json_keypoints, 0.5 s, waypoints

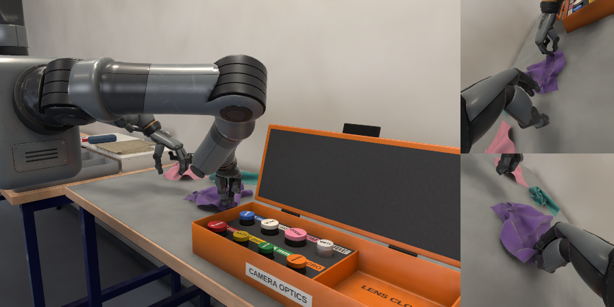R 535 -123 26, 1 1 -100, 85 53 2, 0, tips 17 42 121, 24 55 124, 6 51 122, -14 43 57. L 504 111 85, 2 -1 -100, -63 78 -2, 55, tips 17 -11 124, 27 -82 125, 6 -83 124, -13 -40 67. Camera -159 -885 397, 67 71 -21, 73 -68 0
{"right": {"points": [533.4, -123.7, 146.3, 526.5, -127.9, 26.1, 543.5, -117.4, 26.4], "thumb": [17.4, 42.2, 121.1], "index": [24.2, 54.6, 123.9], "middle": [5.6, 51.1, 122.4], "ring": [-13.6, 43.2, 56.8]}, "left": {"points": [501.3, 112.5, 205.4, 480.4, 140.0, 84.5, 527.2, 81.6, 86.3], "thumb": [16.9, -11.2, 123.8], "index": [26.8, -82.3, 124.9], "middle": [5.6, -82.7, 124.3], "ring": [-13.1, -40.3, 66.7]}}

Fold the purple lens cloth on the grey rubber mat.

{"right": {"points": [533.1, -124.0, 146.0, 526.1, -128.3, 25.9, 543.1, -117.7, 26.2], "thumb": [21.5, 69.3, 106.9], "index": [23.2, 38.0, 116.5], "middle": [5.6, 38.4, 115.1], "ring": [-13.5, 43.2, 56.7]}, "left": {"points": [506.1, 102.4, 202.6, 482.9, 128.7, 81.4, 535.3, 71.1, 84.0], "thumb": [17.0, -10.1, 123.8], "index": [26.8, -84.3, 124.9], "middle": [5.6, -83.1, 124.4], "ring": [-13.2, -40.5, 66.6]}}
